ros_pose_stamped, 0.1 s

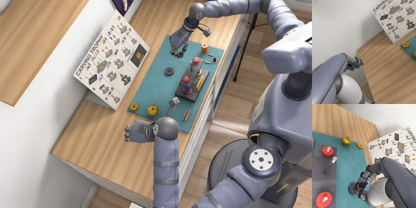R 532 -248 987, 1 0 -100, 56 83 0, 9, tips 15 36 124, 23 60 125, 6 59 125, -10 42 56, -22 42 51. L 449 241 1162, 0 0 -100, -100 -1 0, 96, tips 15 12 123, 21 -106 124, 4 -106 125, -13 -107 122, -28 -104 102. Base. Camera 152 502 2114, 30 -36 -88, -90 -41 -13
right_pose: {position: {x: 0.5319, y: -0.2485, z: 0.9868}, orientation: {x: 0.295, y: 0.955, z: 0.000, w: 0.007}}
right_gripper: {position: 0.0089}
right_thumb: {thumb_x: 0.0146, thumb_y: 0.0356, thumb_z: 0.1236}
right_index: {index_x: 0.0233, index_y: 0.0597, index_z: 0.1250}
right_middle: {middle_x: 0.0056, middle_y: 0.0593, middle_z: 0.1248}
right_ring: {ring_x: -0.0104, ring_y: 0.0420, ring_z: 0.0561}
right_little: {little_x: -0.0219, little_y: 0.0418, little_z: 0.0511}
left_pose: {position: {x: 0.4490, y: 0.2410, z: 1.1617}, orientation: {x: 0.709, y: -0.705, z: 0.000, w: 0.002}}
left_gripper: {position: 0.0960}
left_thumb: {thumb_x: 0.0151, thumb_y: 0.0120, thumb_z: 0.1231}
left_index: {index_x: 0.0211, index_y: -0.1057, index_z: 0.1242}
left_middle: {middle_x: 0.0040, middle_y: -0.1062, middle_z: 0.1253}
left_ring: {ring_x: -0.0125, ring_y: -0.1069, ring_z: 0.1216}
left_little: {little_x: -0.0281, little_y: -0.1044, little_z: 0.1022}
base: {forward: 0.0000, left: 0.0000, turn_left: 0.000}

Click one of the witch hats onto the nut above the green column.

right_pose: {position: {x: 0.4833, y: -0.2556, z: 1.0009}, orientation: {x: 0.237, y: 0.972, z: 0.000, w: 0.000}}
right_gripper: {position: 0.0000}
right_thumb: {thumb_x: 0.0152, thumb_y: 0.0447, thumb_z: 0.1206}
right_index: {index_x: 0.0224, index_y: 0.0540, index_z: 0.1231}
right_middle: {middle_x: 0.0055, middle_y: 0.0556, middle_z: 0.1232}
right_ring: {ring_x: -0.0101, ring_y: 0.0418, ring_z: 0.0562}
right_little: {little_x: -0.0214, little_y: 0.0418, little_z: 0.0510}
left_pose: {position: {x: 0.4489, y: 0.2410, z: 1.1618}, orientation: {x: 0.709, y: -0.705, z: 0.000, w: 0.001}}
base: {forward: 0.0001, left: 0.0000, turn_left: 0.001}
